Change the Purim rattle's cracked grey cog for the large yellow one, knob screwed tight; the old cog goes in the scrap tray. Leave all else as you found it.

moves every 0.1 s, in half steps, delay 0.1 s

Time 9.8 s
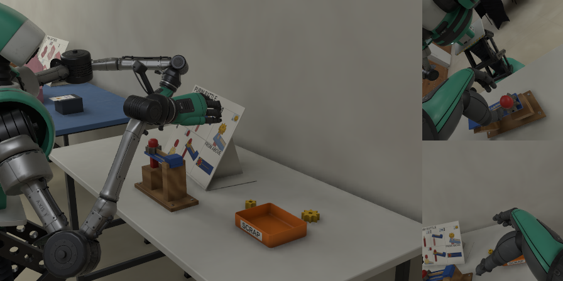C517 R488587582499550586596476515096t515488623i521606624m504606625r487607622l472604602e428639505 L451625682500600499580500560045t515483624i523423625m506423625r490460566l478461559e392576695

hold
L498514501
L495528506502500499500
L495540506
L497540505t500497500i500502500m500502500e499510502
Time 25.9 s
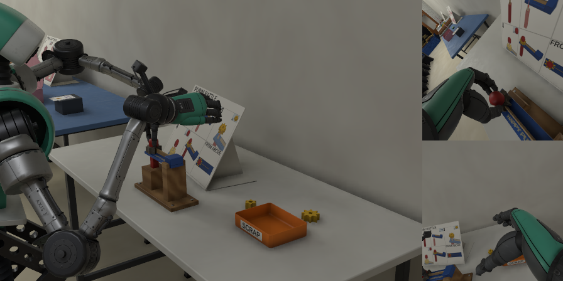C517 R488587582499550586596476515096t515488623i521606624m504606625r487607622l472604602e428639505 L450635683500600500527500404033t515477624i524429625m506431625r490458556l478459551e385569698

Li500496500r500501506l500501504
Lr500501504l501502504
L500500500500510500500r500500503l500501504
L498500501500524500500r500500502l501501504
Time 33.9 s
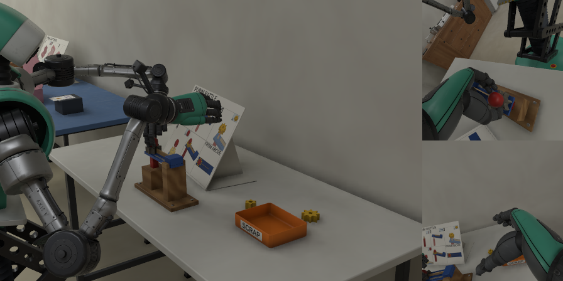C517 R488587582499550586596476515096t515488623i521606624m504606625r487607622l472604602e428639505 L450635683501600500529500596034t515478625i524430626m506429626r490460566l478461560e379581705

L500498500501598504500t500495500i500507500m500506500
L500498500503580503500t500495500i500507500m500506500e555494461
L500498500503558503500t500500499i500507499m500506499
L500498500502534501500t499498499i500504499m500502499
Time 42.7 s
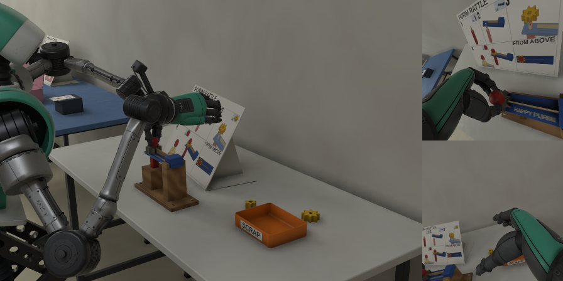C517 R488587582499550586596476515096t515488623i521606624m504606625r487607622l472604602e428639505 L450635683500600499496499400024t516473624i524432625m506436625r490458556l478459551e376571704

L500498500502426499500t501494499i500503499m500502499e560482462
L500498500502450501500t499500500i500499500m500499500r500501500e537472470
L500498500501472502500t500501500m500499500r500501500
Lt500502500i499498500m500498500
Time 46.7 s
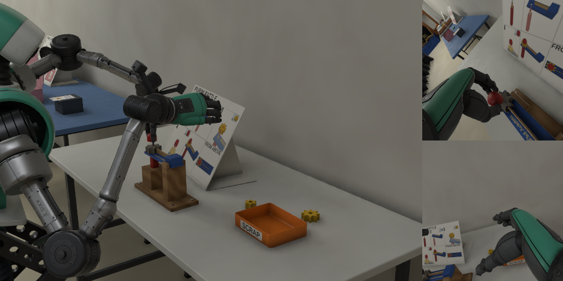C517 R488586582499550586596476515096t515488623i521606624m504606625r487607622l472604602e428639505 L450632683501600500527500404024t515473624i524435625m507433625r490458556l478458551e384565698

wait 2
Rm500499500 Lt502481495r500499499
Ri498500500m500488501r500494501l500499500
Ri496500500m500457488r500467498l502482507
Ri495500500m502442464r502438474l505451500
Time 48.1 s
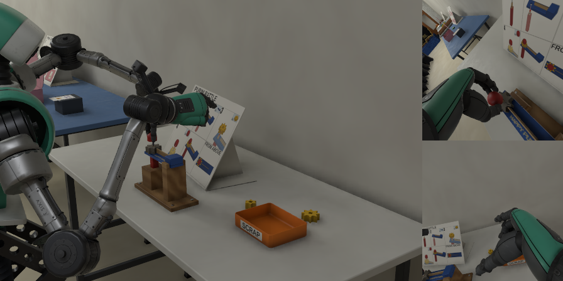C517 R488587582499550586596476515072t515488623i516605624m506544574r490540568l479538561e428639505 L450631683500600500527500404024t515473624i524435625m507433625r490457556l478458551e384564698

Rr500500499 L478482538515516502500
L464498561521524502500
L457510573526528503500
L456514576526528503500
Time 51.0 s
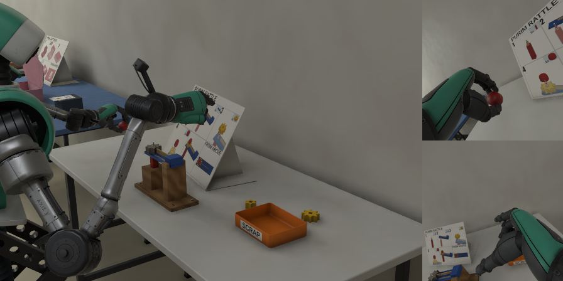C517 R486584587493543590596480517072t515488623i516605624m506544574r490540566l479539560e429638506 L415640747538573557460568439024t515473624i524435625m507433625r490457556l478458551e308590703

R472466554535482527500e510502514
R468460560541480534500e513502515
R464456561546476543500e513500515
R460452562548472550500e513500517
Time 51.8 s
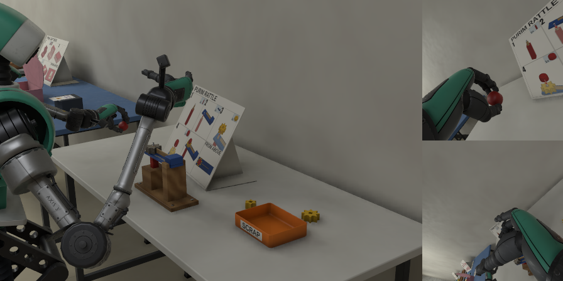C517 R470562611456462582580524554072t515488623i516605624m506544574r490540566l479539560e435638513 L415640747538573557460568439024t516473624i525434626m506433625r490457556l478458551e308590703

R474450552547450595500e520496525
R484456551543446602500e521494527
R493468552539444610500e521492527
R502484556533442618500e521490527 Lt501481494
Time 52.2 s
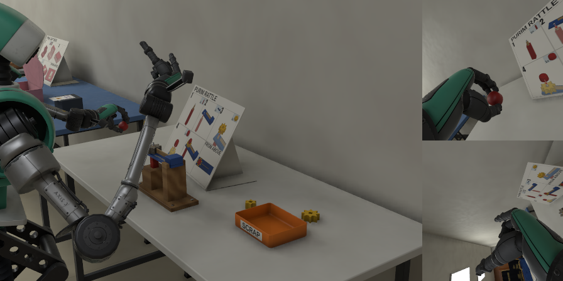C517 R466552619471420553538542583072t515488623i516605624m506544574r490540566l479539560e440636519 L415640747538573557460568439024t516473624i525434626m506433625r490457556l478458551e308590703

R511502564528440623500e523490529
R517518570525438626500e524486531
R520530573523438629500
R518532576522438629500
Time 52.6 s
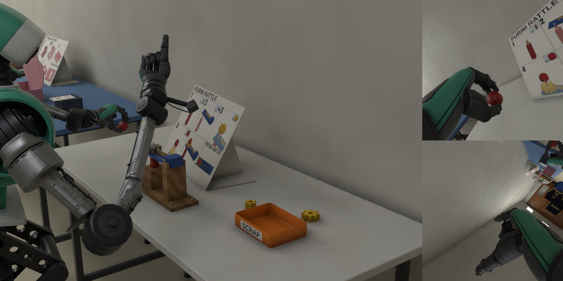C517 R471553632530411535468525591072t515488623i516605624m506544574r490540566l479539560e444634525 L415640747538573557460568439024t515473624i525434626m506433625r490457556l478458551e308590703

R514532577522440629500e530474539
R508528577522442629500e535466542
R500526577521444627500e535462546
R488528581520446625500e532460551
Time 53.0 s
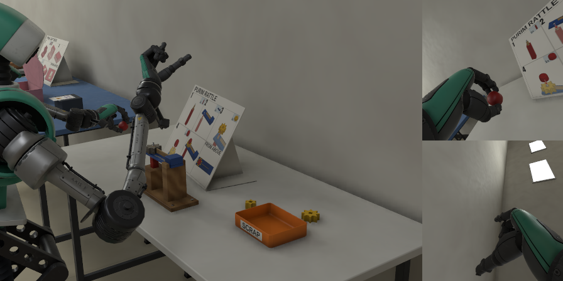C517 R475561648577456547437463569072t515488623i516605624m506544574r490540566l479539560e450629535 L415640747538573557460568439024t515473624i525434626m506433625r490457556l478458551e308590703

R476532582520450623500e530454552
R466538581517456620500e528452552
R458544577512464617500e525450551
R452550571507472615500e523448550
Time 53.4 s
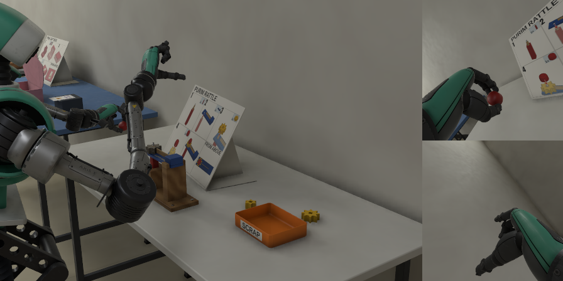C517 R470571665570515570473414544072t515488623i516605624m506544574r490540566l479539560e455620546 L415640747538573557460568439024t515473624i525434626m506433625r490457556l478458551e308590703

R447554561504480612500e519444549
R447558553500490606500e516444545
R450562544498500599500e513444544
R453564533494508592500e511444543
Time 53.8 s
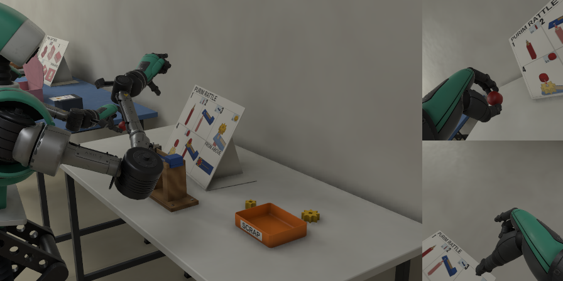C517 R459584678534553577536417542072t515488623i516606624m506544574r490540566l479539560e458609555 L415640747538573557460568439024t515473624i525434626m506433625r490457556l478458551e308590703

R459566523493516583500e508446539
R464562513491522576500e503446537
R472562504490528565500e499448534
R477556494490532557500e499448532
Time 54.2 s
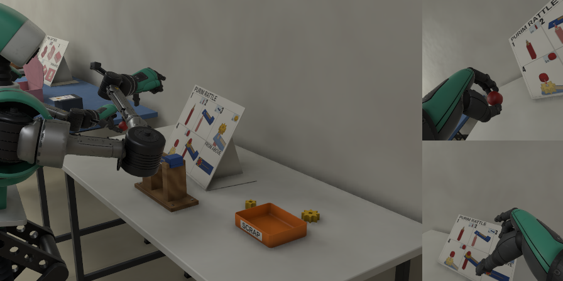C517 R449599682507569572583456535072t515488623i516606624m506544574r490540566l479539560e459599562 L415640747538573557460568439024t515473624i525434626m506433625r490457556l478458551e308590703

R484554488489536549500e498452530
R489548484490538543500e496456528
R494542481491538534500e493460525
R498536478491536528500e494464521
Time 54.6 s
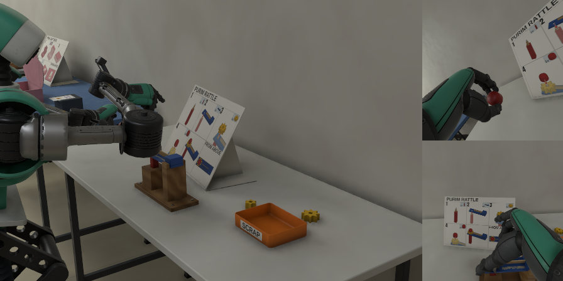C517 R447609679503574567597483516072t515488623i516606624m506544574r490540566l479539560e458591567 L415640747538573557460568439024t515473624i525434626m506433625r490457556l478458551e308590703

R501530475492534521500e493466519
R501524477492532517500e494472516
R504518478495528512500e494474514
R503516480496522507500e495480510
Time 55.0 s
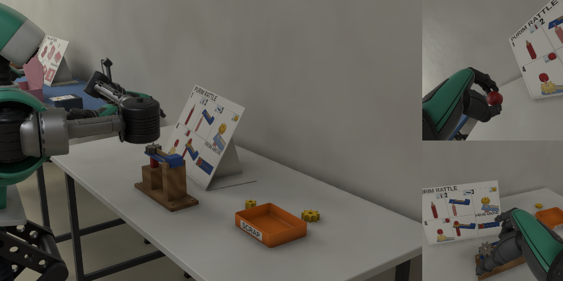C517 R447615674507577563600497493072t515488623i516606624m506544574r490540566l479539560e457585570 L415640747538573557460568439024t515473624i525434626m506433625r490457556l478458551e308590703

R504510484497518505500e496484507
R503506489497514503500e496490507
R502504493499508502500e497494505 Lt500481494i498510497
hold
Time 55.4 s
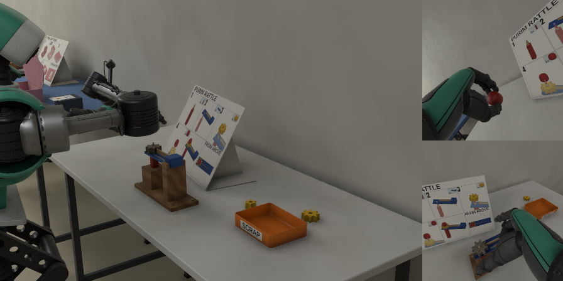C517 R448617671512579561598500481072t515488623i516606624m506544574r490540566l479539560e456583572 L415640747538573557460568439024t515473624i524434626m506433625r490457556l478458551e308590703

R499500498
hold
hold
hold
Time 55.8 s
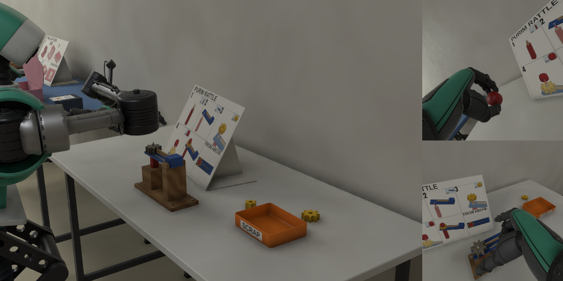C517 R448617671512579561598500481072t515488623i516606624m506544574r490540566l479539560e456583571 L415640747538573557460568439024t514472624i524434625m506433625r490457556l478458551e308590703

R501512504t500505501i500496501
R501524510498500501500t500510501i500490501
R504540520t500511501i500489501 Lt503481494
R506548527t500513500i500487500
R505546525t500512500i500487500
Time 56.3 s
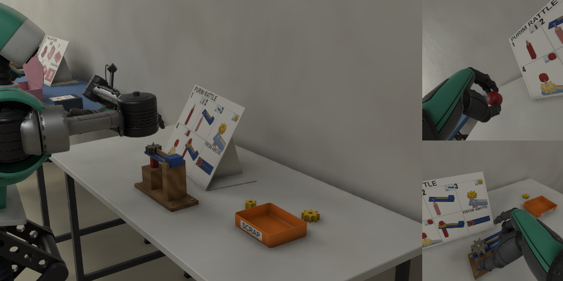C517 R448623673512579560598500481056t515498624i516595625m506544574r490540566l479539560e455586574 L415640747538573557460568439024t514472624i524434625m506433625r490457556l478458551e308590703

R503534518t500505500i500498500
R500516508t500515500i500485500m500500499r500500498l500500499
Rt500503500i500497500m500499500r500500499
Rt500510500i500489500m500500499
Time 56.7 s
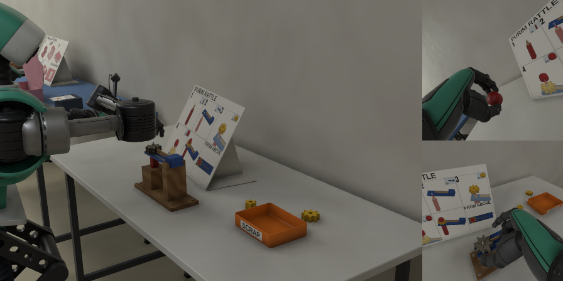C517 R449629677512579560598500481037t515511625i515582626m506544574r490540566l479539559e454589576 L415640747538573557460568439024t514472624i524434625m506433625r490457556l478458551e308590703

Rt500498500i500503500m500500501r500500501
R500500500l500500501
R501506504t500498500i500503500e499496502
R505516509500502500500e496500507
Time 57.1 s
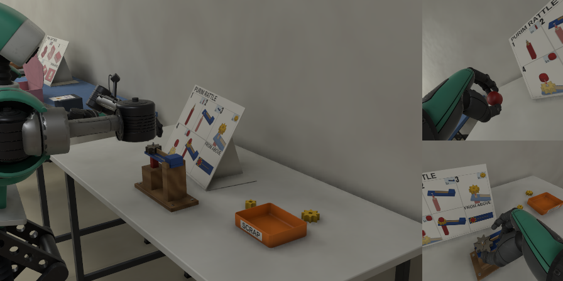C517 R449629677512579560598500481036t515512625i516582625m506544575r490540566l479539560e454589576 L415640747538573557460568439024t514472624i524434625m506433625r490457556l478458551e308590703

R507526517e491516513
R512540526e486540517
R512544526502502499500e486552515
R507540517e486554508
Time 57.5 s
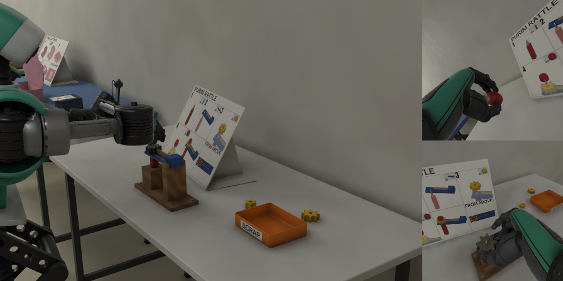C517 R451636681513579560598500479035t515512624i516581625m506544575r490540566l479539560e452595579 L415640747538573557460568439024t514472624i524434625m506433625r490457556l478458551e308590703

R504530507t500505500i500495500e490546503
R501522502e491534498
R499520498t500505500i500495500e496524499
Rt500504500i500495500e498512499
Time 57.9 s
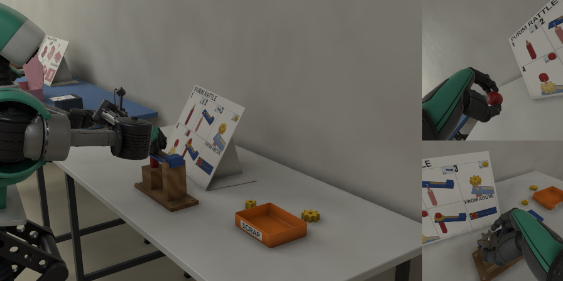C517 R451642682513579560598500479028t515517625i516576625m506544575r490540566l479539560e450602579 L415640747538573557460568439024t514472624i524434625m506433625r490457556l478458551e308590703

Rt500504500i500495500
Rt500504500i500495500
Rt500501500i500495500
Rt500499500i500495500
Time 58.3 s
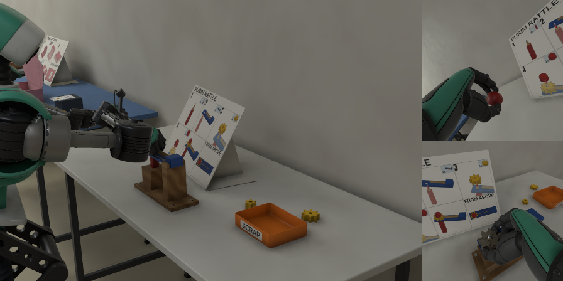C517 R451642682513579560598500479024t515519625i516572626m506544575r490540566l479539560e450603579 L415640747538573557460568439024t514472624i524434625m506433625r490457556l478458551e308590703

Rt500503499i500497499m500500499
Rt500509498i500494498m500500498r500500498l500500498
R500496500t501514498i501491498m500500497r500500497l501500497
R500488500i501490498m500500497
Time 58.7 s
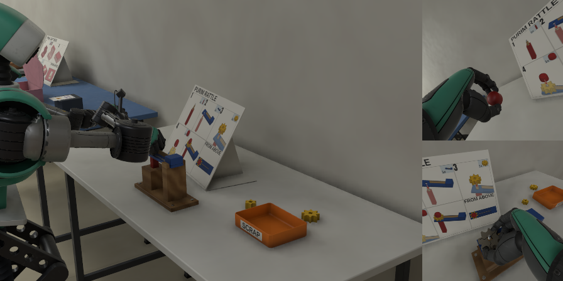C517 R451642682513579560598500479021t515521624i516570625m506544572r490540564l479539558e450603579 L415640747538573557460568439024t514472624i524434625m506433625r490457556l478458551e308590703

R500480500m500500497r500500497l501501497
R500474500m500500497r500500497
R500470500m500500497l500500498
R500466500m500500497r500500497l500500498
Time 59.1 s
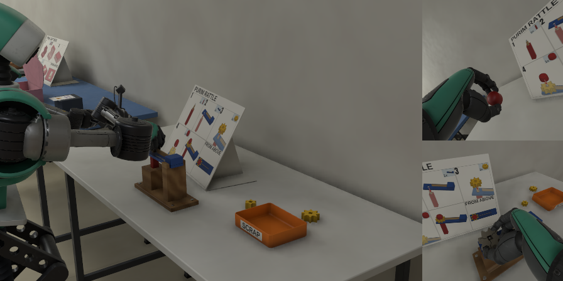C517 R452637682513579560598500479020t515522624i516570625m506544569r490540561l479540555e450601579 L415640747538573557460568439024t514472624i524434625m506433625r490457556l478458551e308590703

R500466500
R500468500i501489498m500500497r500501497l500501498
R500476500e502484501
Rm500500497r500501498l500501498
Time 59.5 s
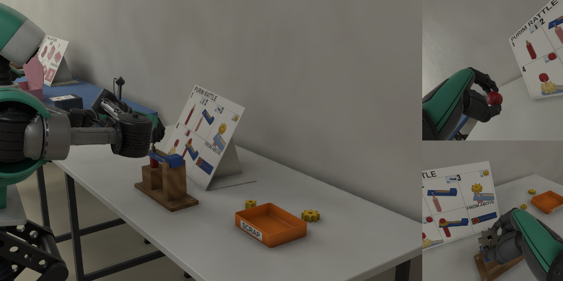C517 R452631682513579560598500479020t515522624i516570625m506544565r490541558l479541553e451598579 L415640747538573557460568439024t514472624i524434625m506433625r490457556l478458551e308590703

hold
hold
R511496488500502500500m500501498r499501499l500501499
R524492476
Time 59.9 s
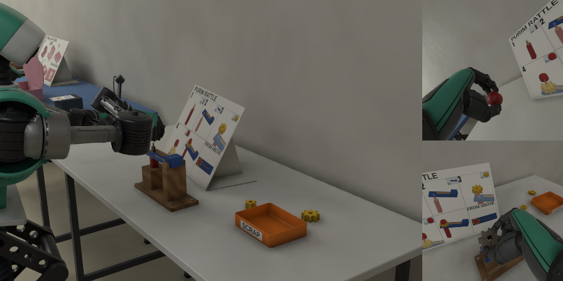C517 R452631682513579560598500479020t515522624i516570625m506544564r490541557l478541552e451598579 L415640747538573557460568439024t514472624i524434625m506433625r490457556l478458551e308590703

R550484456498504501500
R566480443498504501500r500501499e535488442 Lt504481494i498511497
R580480432498506501500e536486431
R583482429498506501500e532488426
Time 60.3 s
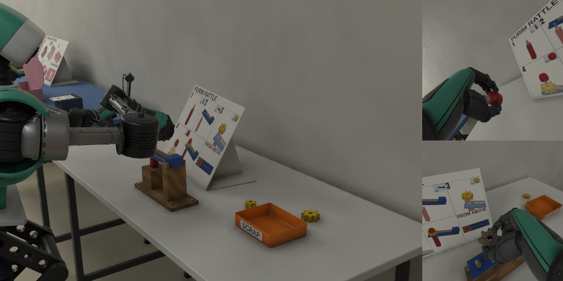C517 R464628671515579559597500476021t515522624i516570625m506545562r490542556l478542551e457596568 L415640747538573557460568439024t516473624i524434626m506433625r490457556l478458551e308590703

R585486427496506501500e527492423
R585492427496506501500e523494424
R585498427496506501500e518498426 Lt501481495m501508498
R585502429498506499500e512498428
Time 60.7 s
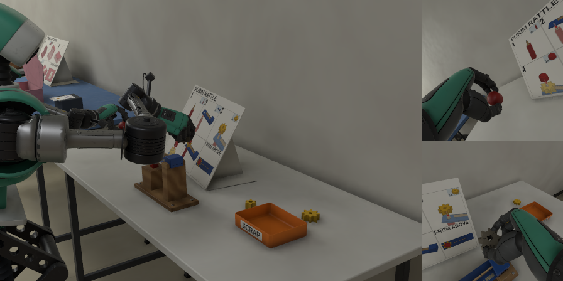C517 R481626657517581556596500472021t515522624i516570625m506545562r490542556l478542551e462595553 L415640747538573557460568439024t516473624i524434626m506433625r490457556l478458551e308590703

R580508432498506499500e509500431
R573512437498506501500e505500438
R565516443
R560514449498504501500
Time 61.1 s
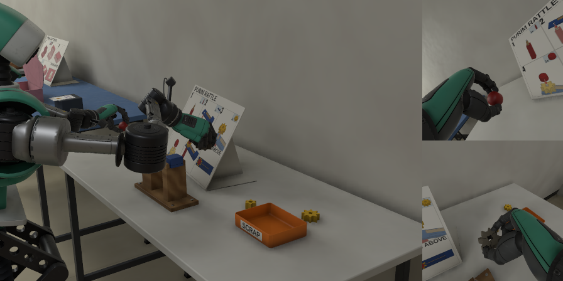C517 R497628644518582555595500468021t515522624i516570625m506545562r490542556l478542551e463595540 L415640747538573557460568439024t515473624i524434626m507433625r490457556l478458551e308590703

R565522443498504499500
R573526437498506499500e496504451
R578534431498506501500e496504451
R578538433498506501500e493506456
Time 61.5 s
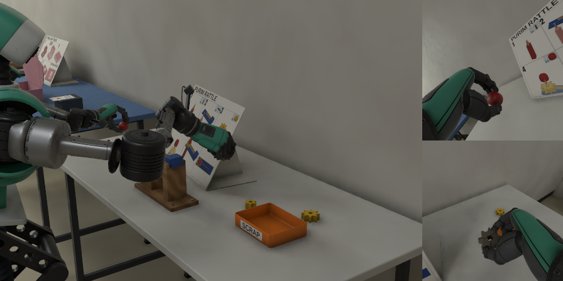C517 R511633632520582553594499465021t515522624i516570625m506545562r490542556l478542551e463596530 L415640747538573557460568439024t515473624i524434626m507433625r490457556l478458551e308590703

R578546433498506501500e493512462
R577544436498506499500e492510467
R574552434498506501500e492512473 L500500500
R573552437498506501500
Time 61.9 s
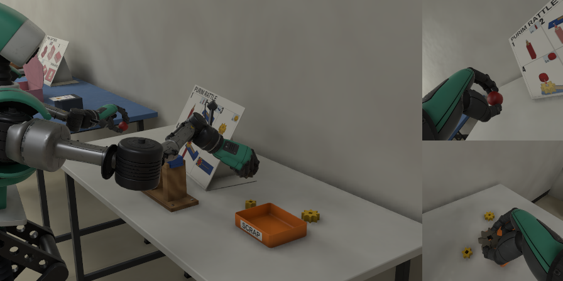C517 R528645617522584550592499461021t515522624i516570625m506545562r490542556l478542551e461599524 L415640747538573557460568439024t515473624i524434626m507433625r490457556l478458551e308590703

R571554437498506501500
R566554443
R551540456498504499500
R533526471
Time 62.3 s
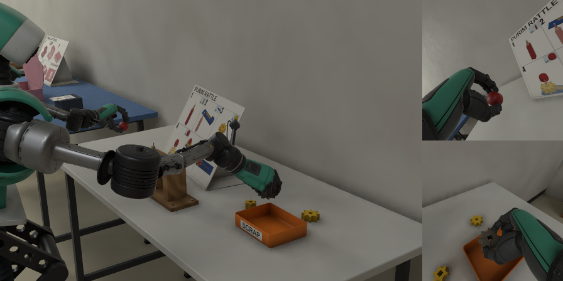C517 R540654606523585548591499459021t515522624i516570625m506545562r490542556l478542551e460602522 L415640747538573557460568439024t515473624i524434626m507433625r490457556l478458551e308590703

R515510487
hold
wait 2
R500500500
R500508500
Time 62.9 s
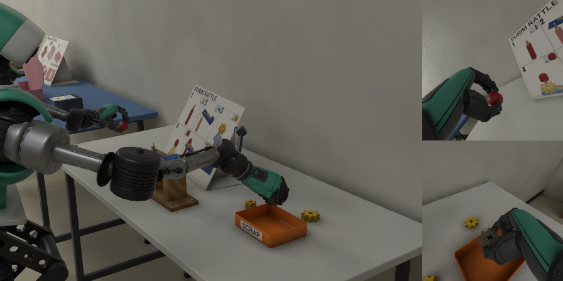C517 R542655605523584548591498459021t515522624i516570625m506545562r490542556l478542551e460602522 L415640747538573557460568439024t515473624i524434626m507433625r490457556l478458551e308590703

R502522499
R502542499e500510508
R504560499
R503568497
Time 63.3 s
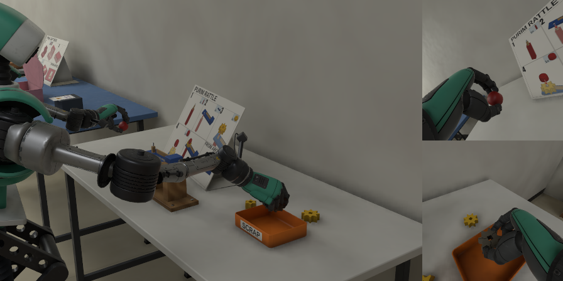C517 R542663605523584548591498459021t515522624i516570625m506545562r490542556l478542551e460605524 L415640747538573557460568439024t515473624i524434626m507433625r490457556l478458551e308590703

R501566498
R499554498
R498536501
R498518501t500505499i500495499
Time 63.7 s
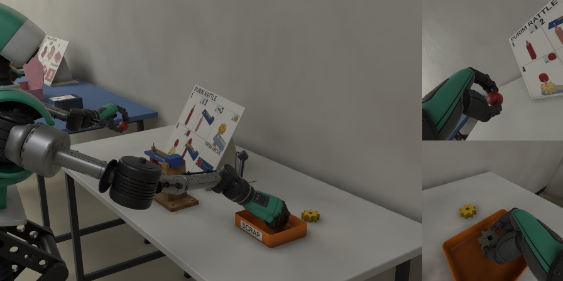C517 R542674605523584548591499459021t515522624i516570625m506545562r490542556l478542551e459610526 L415640747538573557460568439024t515473624i524434626m507433625r490457556l478458551e308590703

R500506500500500500500t500501500i500499500
R501502498501498502500t500499500i500501500
Rt500499500i500502500
R502494499t500498500i500502500
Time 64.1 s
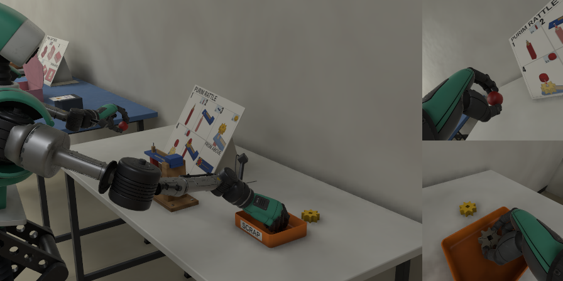C517 R542675605522585549591499460024t515520624i515572625m506545562r490542556l478542551e459610526 L415640747538573557460568439024t515473624i524434626m507433625r490457556l478458551e308590703

R500480500t500497500i500503500
R498456501t500492500i500509500m500499504r500500503l501498502e505478488
R498434501t500494500i500507500m500498507r500499504l500499503e506468484
R500430500m500499509r500498507l501498506e506468484
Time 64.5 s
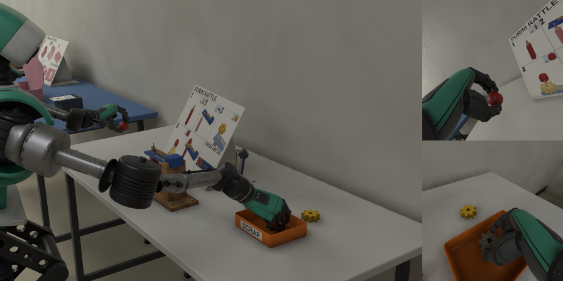C517 R542665605522584549591499459033t515514624i515580625m506543567r490542559l478541553e459606524 L415640747538573557460568439024t515473624i524434626m507433625r490457556l478458551e308590703

R500444500500500500500m500499507l500500504
R500466500m500500505r500500504l500499502
Rr500500502l500500502
Rr500500502
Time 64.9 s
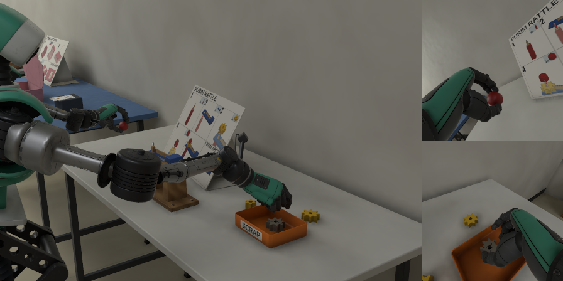C517 R542659605523584549591499459034t515513624i515580625m506543573r490541564l478540557e460603523 L415640747538573557460568439024t515473624i524434626m507433625r490457556l478458551e308590703

Rr500500502
Rr500500502l500500501 Lt502481494i499510497
Lm499509496 B500499501
B502493509
Rl501500501 B504481525
